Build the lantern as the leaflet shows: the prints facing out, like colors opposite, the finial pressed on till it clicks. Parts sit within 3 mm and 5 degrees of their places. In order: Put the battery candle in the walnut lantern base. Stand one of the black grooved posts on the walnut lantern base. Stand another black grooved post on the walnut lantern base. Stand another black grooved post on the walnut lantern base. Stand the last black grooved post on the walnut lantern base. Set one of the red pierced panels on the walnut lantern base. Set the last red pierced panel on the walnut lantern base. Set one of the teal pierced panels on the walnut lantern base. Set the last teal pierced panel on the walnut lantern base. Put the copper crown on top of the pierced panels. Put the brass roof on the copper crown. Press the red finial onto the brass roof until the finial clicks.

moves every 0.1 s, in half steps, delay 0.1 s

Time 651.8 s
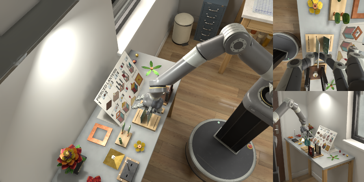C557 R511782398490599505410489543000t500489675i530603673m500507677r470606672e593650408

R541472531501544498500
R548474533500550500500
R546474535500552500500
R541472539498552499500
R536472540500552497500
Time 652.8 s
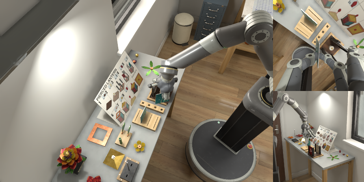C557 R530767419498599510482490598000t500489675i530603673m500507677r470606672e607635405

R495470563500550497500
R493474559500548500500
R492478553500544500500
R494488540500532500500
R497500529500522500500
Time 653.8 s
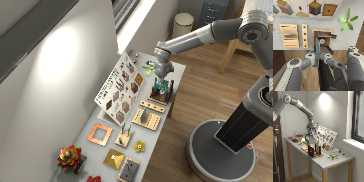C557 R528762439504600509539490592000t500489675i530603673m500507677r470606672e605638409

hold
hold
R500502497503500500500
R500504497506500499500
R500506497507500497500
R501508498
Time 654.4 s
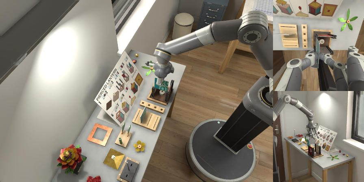C557 R528762439504599511539488591000t500489675i530603673m500507677r470606672e604638408

R500510500
R500510500
R500508500
R501506498
hold
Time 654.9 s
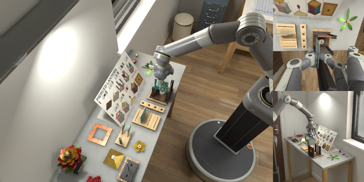C557 R528765439505599512539487591000t500489675i530603673m500507677r470606672e602640408

hold
R500500500
R500510500
R500522500
R500544500
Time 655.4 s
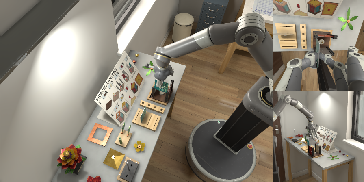C557 R529767439505599512539487591000t500489675i530603673m500507677r470606672e602640408

R500564500
R500576500
R500576500
R500562500e478532514
R500546500e484524513
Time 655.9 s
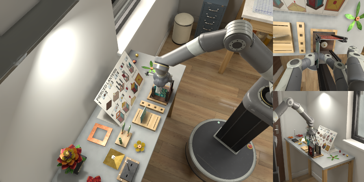C557 R528785439506599512539486591000t500489675i530603673m500507677r470606672e594648409

R502532501e488516506
R500522500e492510501
R501512498e497506500
Re500502500
hold
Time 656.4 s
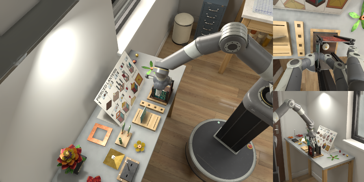C557 R528791439505599512539487591000t500489674i530603673m500507677r470606672e592653411

hold
R500502500t500514493i500503498m500476487r500501499
Rt500499500i500501500m500499500r500501500
Rt500499500m500501500
Rt500498500m500502500r500501499
Rt500497500m500503500
Rt500494500i500506496m500506499r500505497
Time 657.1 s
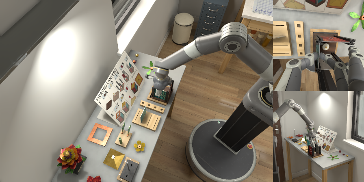C557 R528792439505599512539487591000t500487675i530603673m500510678r470606672e592653411

Rt500492501i500513491m500507500r500512492
Rt500495501i500513491m500505500r500513491
R500496500t500495501i500512491m500505501r500512491
R500488500t500491500i500510492m500510500r500509493
R501476498i500508493r500506495
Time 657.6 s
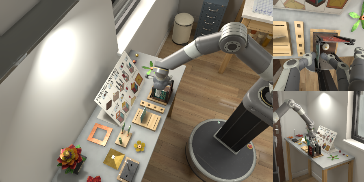C557 R528791439505599512539487591015t500480676i530618663m500518678r470620662e592653411

R499462494t500493500m500507500
R496456488500504500500r500502498
R493468478500514500500i500503497
R495488469498526499500r500501499
R494498457498536499500
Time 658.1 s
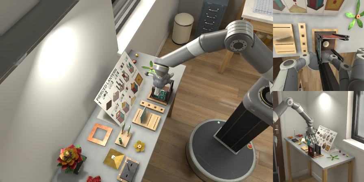C557 R527782435506599512546487588031t500472676i530622659m500526678r470624658e595648408

R492498448500546500500
R493498444500550500500
R491498443499550502500
R486500446499550502500
R480500452500552500500e488514475
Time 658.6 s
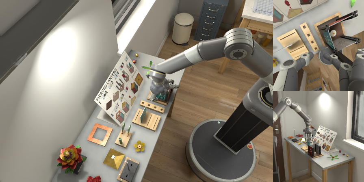C557 R525782420510599507580488559031t500472676i530622659m500526678r470625657e592649399

R475502456500552500500
R469502461499550502500
R462502466499550502500
R457504470500550500500
R451506473500550500500
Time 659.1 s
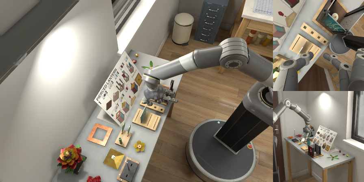C557 R516782409511599502598488513031t500472676i530622659m500526678r470625657e587655392

R448506476499550502500
R449504482500548503500
R454504482500544503500
R464508485499534502500
R475514490499522502500e486528488
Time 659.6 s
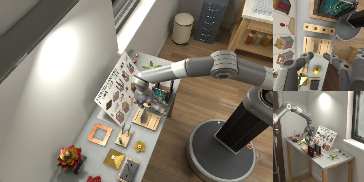C557 R503784403511599497594489469031t500472676i530622659m500526678r470625657e581666387

R488520496499510502500e490522483
R497522498e493516485
R500514500502500501500e497508493
Ri500504496e501500498
hold
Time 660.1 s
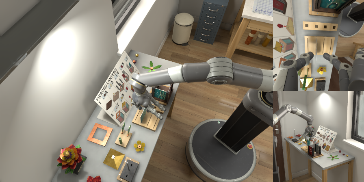C557 R500788402510599496592489462031t500472676i530622659m500526678r470625657e578672384

hold
hold
R497502498500496500500t500504500i500502498m500496500
R492508497500492500500t500505500
R492520497m500495500
R497532498500498500500t500505500i500503497m500495500
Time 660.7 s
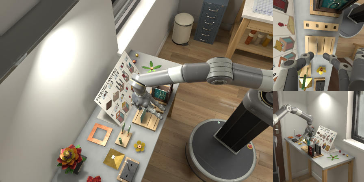C557 R500789402510599496593490464026t500474676i530621660m500524678r470625657e578673384

R498528499t500504500m500495500
R500518500t500504500m500495500
R500508500t500504500m500495500
Rt500504500m500495500
Rt500504500m500495500
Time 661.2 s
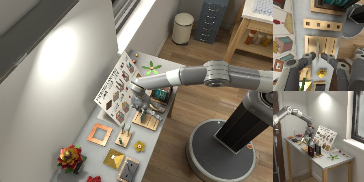C557 R499795402510599496593490465014t500480676i530620661m500517678r470625657e576677384

R502500501t500504500m500495500
Rt500504500m500495500
Rt500504500m500495500
Rt500504500m500495500
Rt500504500
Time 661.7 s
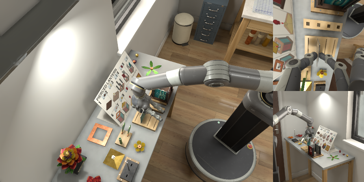C557 R499795402510599496593490465001t500485676i530620661m500510678r470625657e576677384

Rt500505498m500491496r500499501
Rt500516492i500501499m500474485r500495504
Rt500526485i500497503m500460473r500493506
Rt500528483i500493505m500457469r500493506
Rt500528484i500492506m500457470r500492506
Ri500493505r500492506
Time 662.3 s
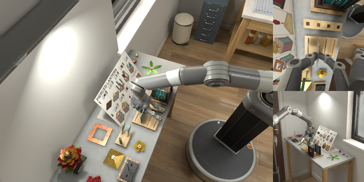C557 R499795402510599496593490465000t500488675i530617664m500507677r470619662e576677384

R500498500i500492505r500492506
R500488500i500493505r500492505
R500474500i500493504r500492505
R503452500500498500500i500495503r500493504
R507434500500496500500i500499500r500492504
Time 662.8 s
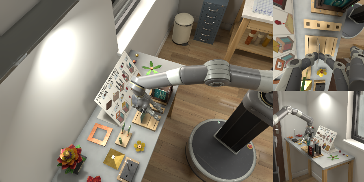C557 R499792402510599496593490465000t500489674i530606671m500507677r470607670e577676384

R518430510500486500500i500498501
R533438523500474500500i500497501r500494503
R544446538500462500500i500496502r500494503
R553450547500454500500
R556450549500450500500i500496502
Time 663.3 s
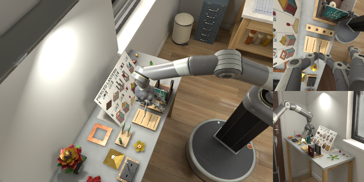C557 R506775407509600498598491484000t500489674i530600674m500507677r470598675e584660385

R557450552500448500500e545438534
R553456554500448500500e544446535
R549460559501450498500e540454533
R545466561501450498500
R540474565498450499500i500498500
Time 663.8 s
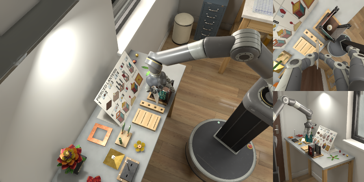C557 R521763422508600503594492533000t500489674i530597676m500507677r470595676e596644393

R536482571498450499500
R533488575500448500500
R528492578500448500500
R525496579500450500500
R523500579500454500500
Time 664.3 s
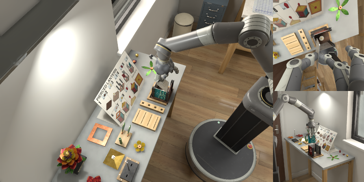C557 R531758441506600506567492574000t500489674i530595676m500507677r470595676e604637404

R520502573500456500500
R520508563500466500500
R520514551500478500500
R516518533
R510518517
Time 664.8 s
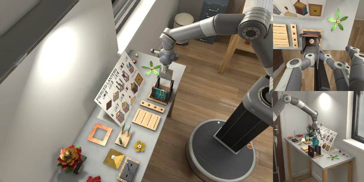C557 R537760460503600507537492593000t500489674i530595676m500507677r470595676e607638414

hold
R502502501502500501500
hold
hold
hold
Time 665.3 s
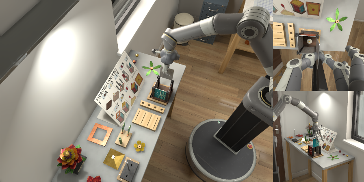C557 R538762462503600508536492593000t500489674i530595676m500507677r470595676e607638415

R498500499
R498502499504500498500e497502500
R498504499507500497500
R498508499
R500510500
R500512500
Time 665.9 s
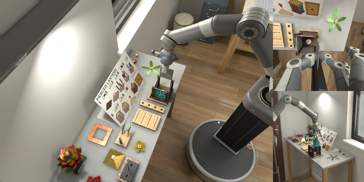C557 R537763462504599511536489593000t500489674i530595676m500507677r470595676e606639414

R500510500
R501506498
hold
R500500500
hold
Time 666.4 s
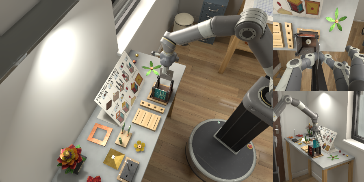C557 R538765462504599511536489593000t500489674i530595676m500507677r470595676e605640415

hold
hold
R500510500
R500524500
R500546500
R501564498
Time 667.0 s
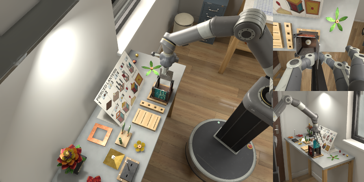C557 R537768462504599511536489593000t500489674i530595676m500507677r470595676e604641415

R501574498
R500576500
R502562501
R502546501
R501532498
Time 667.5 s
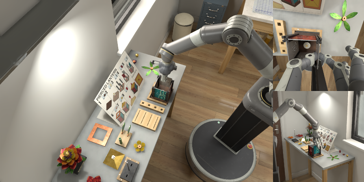C557 R537787462504599510536489593000t500489674i530595676m500507677r470595676e596650418

R501522498
R500512500
hold
hold
R500502500t500514493m500476487
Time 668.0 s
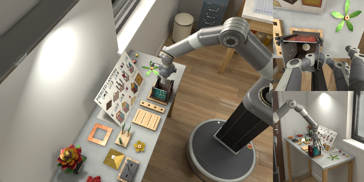C557 R538792462504599511536489593000t500489674i530595676m500507677r470595676e594653419

Rt500499500m500499500
Rt500499500m500501500
Rt500498500m500502500
Rt500497500m500503500
R500498500t500494500i500508496m500506499r500509496
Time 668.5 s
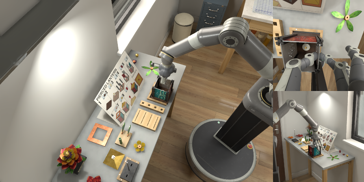C557 R537792462504599511536489593000t500486675i530595676m500510678r470595676e594653419

R501492498t500493501i500516492m500508500r500517491
R501486498t500495501i500522487m500506500r500518489e508492503
R500476500t500499501i500519488m500503501r500514491e510488502
R500468500i500514490r500512491e512482496
R500462500i500509493r500511491e513480495
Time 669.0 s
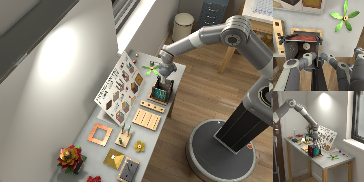C557 R537788462504599511536489593013t500480676i530618663m500517678r470615665e596651419

R501462498r500508493e513482495
R500476500i500502498
hold
hold
Rt500499500i500503497
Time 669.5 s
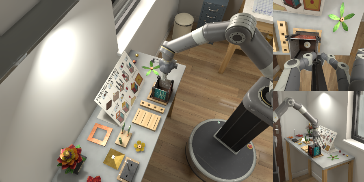C557 R537782462504599511536489593013t500481676i530622659m500517678r470624658e599647417

Ri500503497
Rt500489504i500499501m500510503r500496503
Rt500469508i500490507m500530506r500485511
Rt500441504i500478514m500554504r500474517
Rt500440498i500472516m500553500r500472517
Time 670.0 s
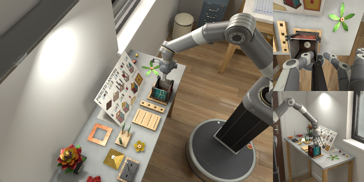C557 R537782462504599511536489593045t500465681i530616664m500534683r470616664e598647418

Rt500450493i500478512m500547494r500479512
Rt500473493i500487506r500489505
Rt500487495i500495502r500495502
hold
hold
